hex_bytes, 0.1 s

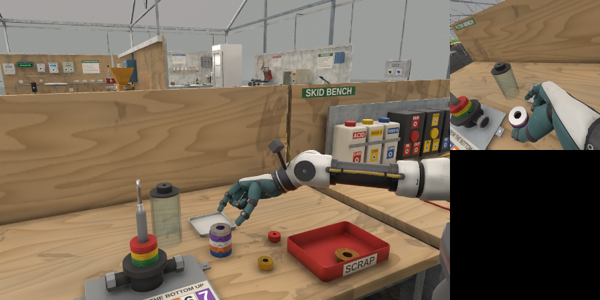R 8 334 695, -63 67 -38, -51 0 86, 46, tips 15 5 125, 15 88 126, 6 44 74, -10 40 66, -22 39 59. Base. Camera 413, 0 24 97, 100 1 0

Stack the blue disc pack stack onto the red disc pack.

764815845800800800845800800800800800800800800800800800800800800800800800800
